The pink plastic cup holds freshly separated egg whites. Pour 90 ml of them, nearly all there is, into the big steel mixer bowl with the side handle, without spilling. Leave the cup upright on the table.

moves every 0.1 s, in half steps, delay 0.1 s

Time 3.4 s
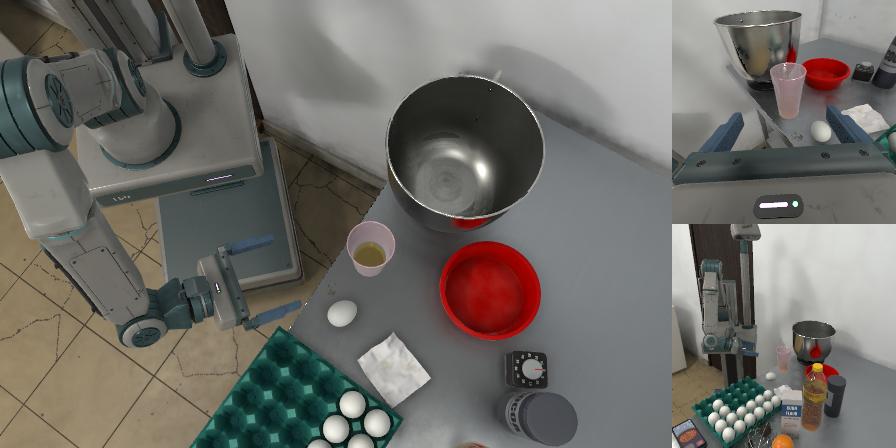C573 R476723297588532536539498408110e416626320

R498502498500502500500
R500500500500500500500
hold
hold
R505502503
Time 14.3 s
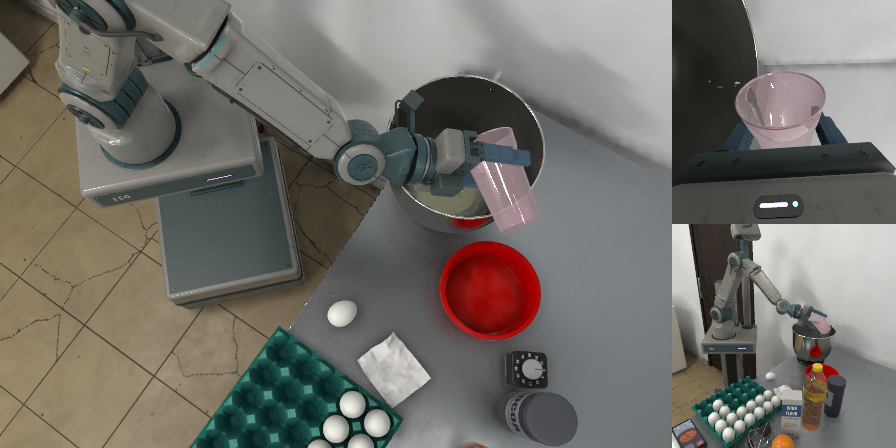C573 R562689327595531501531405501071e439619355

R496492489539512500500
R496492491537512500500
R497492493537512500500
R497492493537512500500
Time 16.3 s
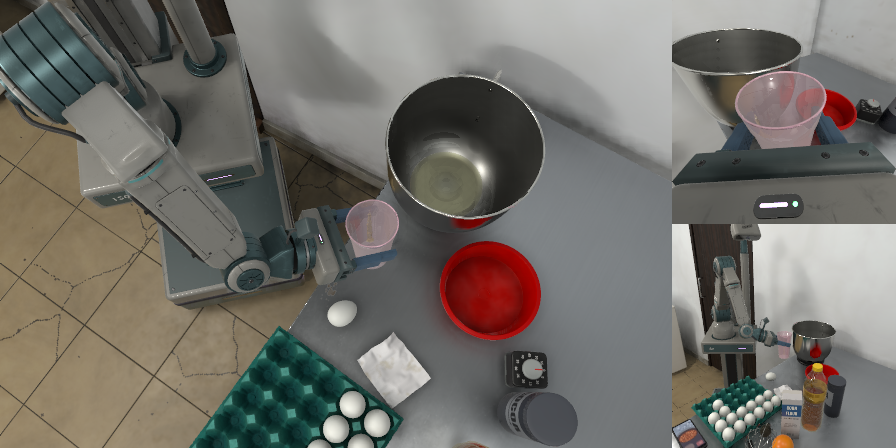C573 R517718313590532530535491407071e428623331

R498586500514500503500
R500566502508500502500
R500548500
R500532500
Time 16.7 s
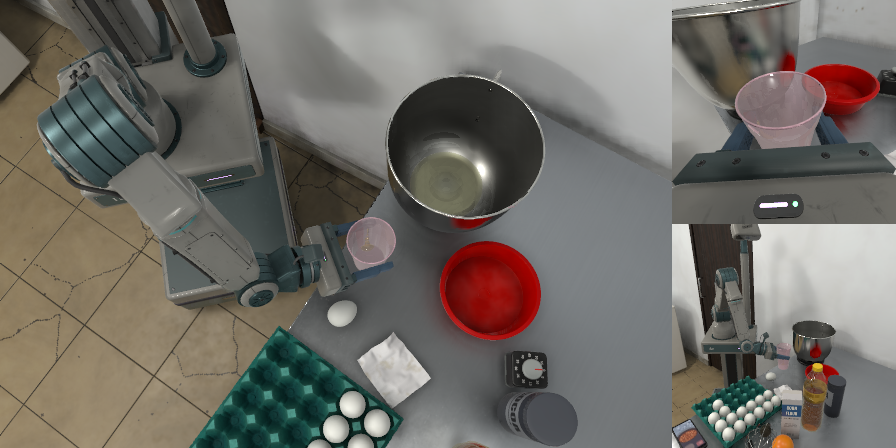C573 R517734313589531533535500406071e435635318

R500520500
R500510500
hold
hold
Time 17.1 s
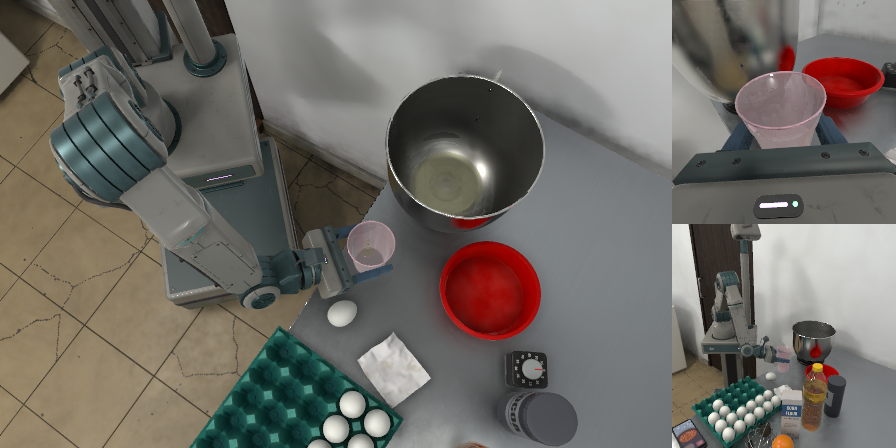C573 R517739313589531533535500406071e437638315

R500502500500500500539
hold
hold
hold
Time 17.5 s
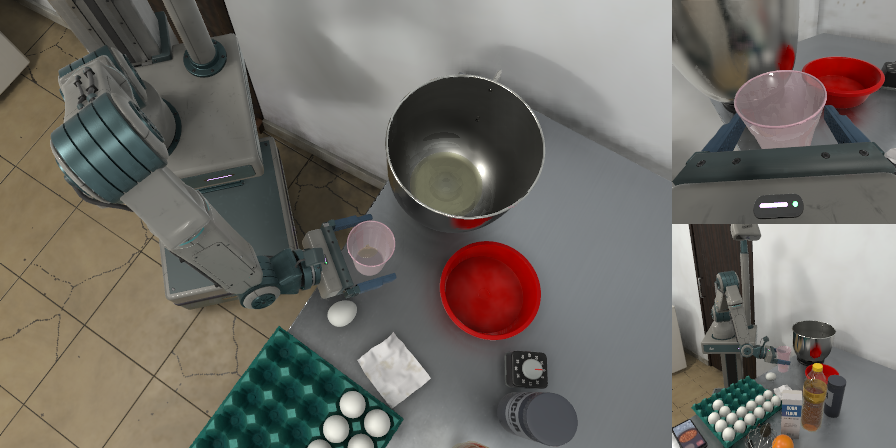C573 R517739313589531533535500406110e437639315

R494496499
R483494494
R464488488
R441480479
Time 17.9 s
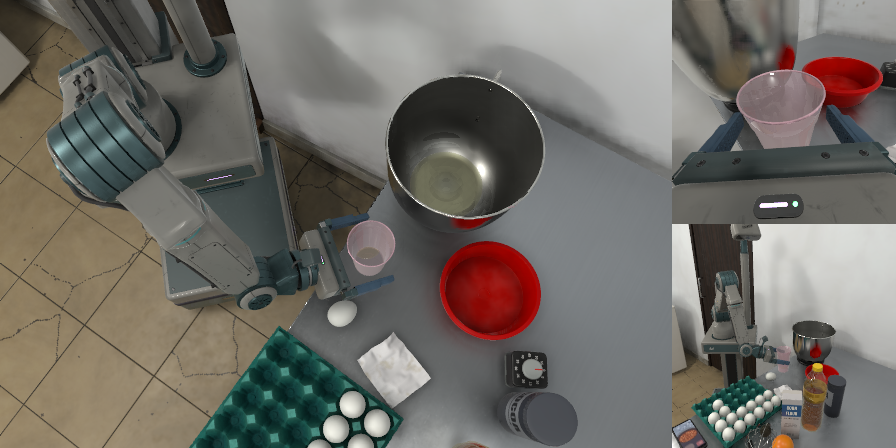C573 R515738312589531533535500406110e436638315

R421470470
R409462466e452468512
R409456468
R418452472
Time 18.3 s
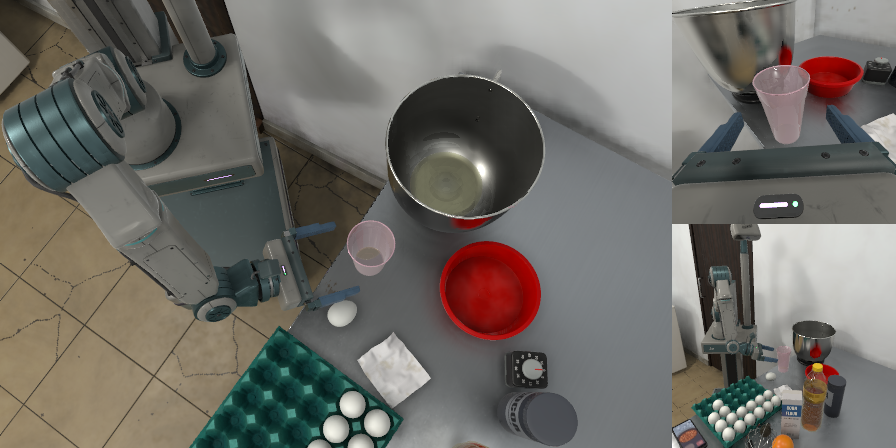C573 R498732306589531533535500406110e428633316

R433456477
R454466484
R475480490
R491492496
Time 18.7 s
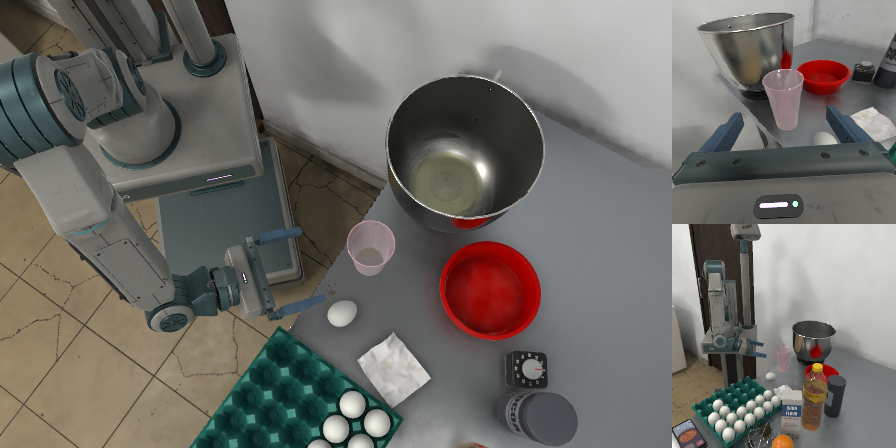C573 R486723301589531533535500406110e419627321

hold
hold
hold
hold
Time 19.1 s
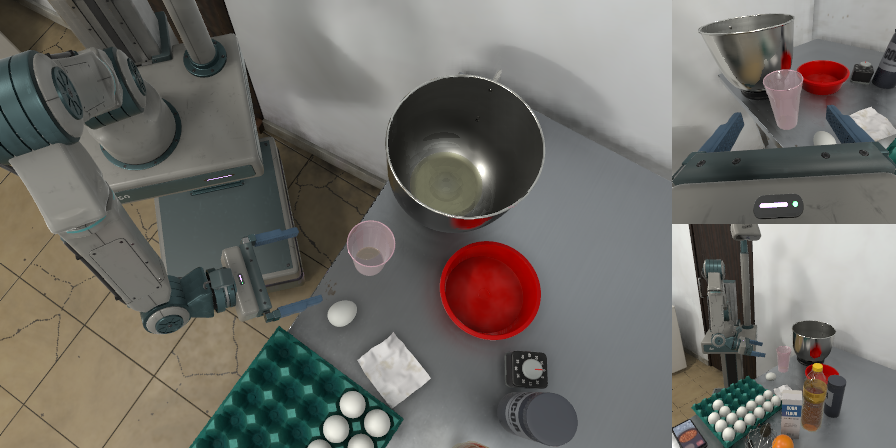C573 R485723301589531533535500406110e418626321

hold
hold
hold
hold
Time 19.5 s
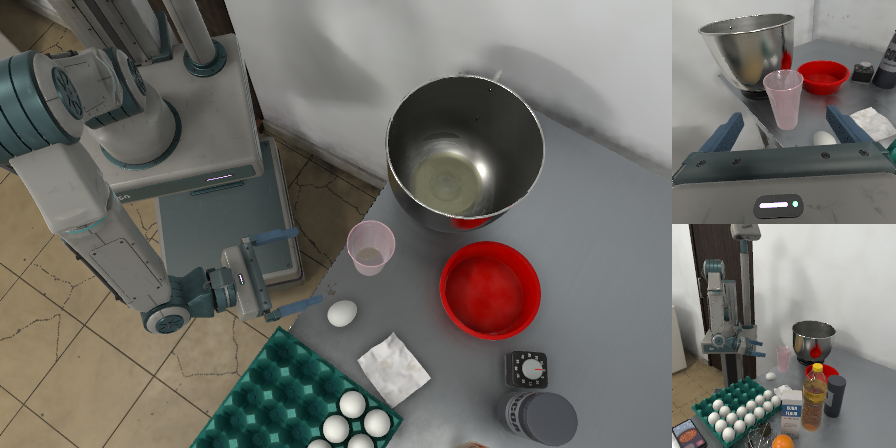C573 R485723301589531533535500406110e418626321

hold
hold
hold
hold
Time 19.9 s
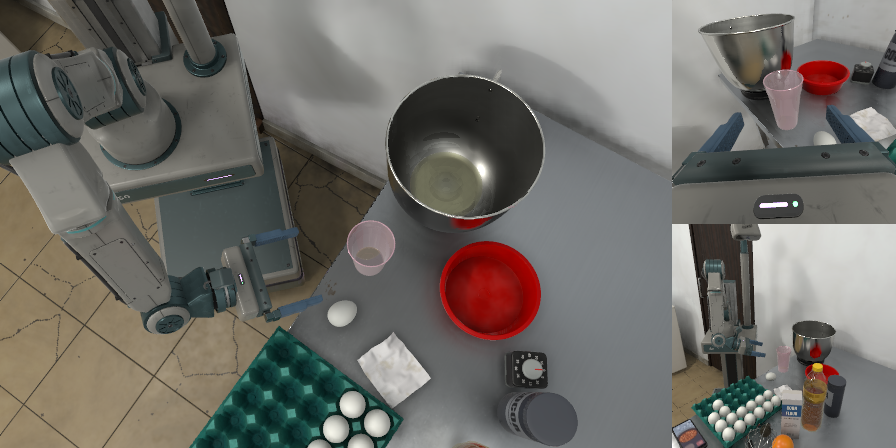C573 R485723301589531533535500406110e418626321

hold
hold
hold
hold
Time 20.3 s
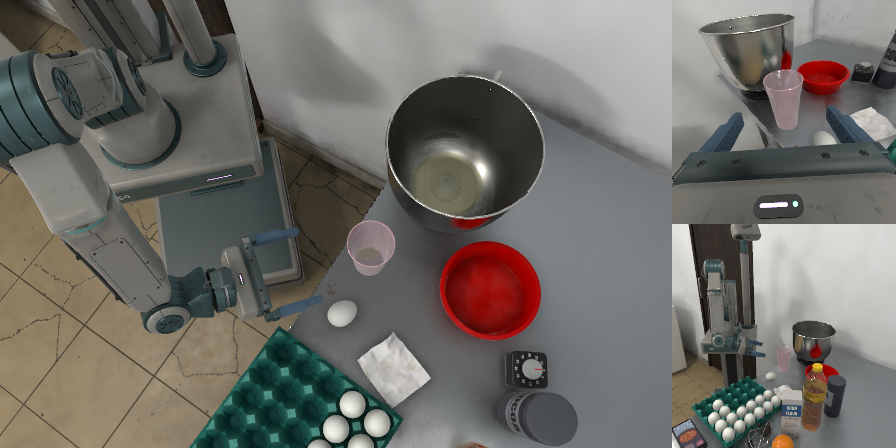C573 R485723301589531533535500406110e418626321

done
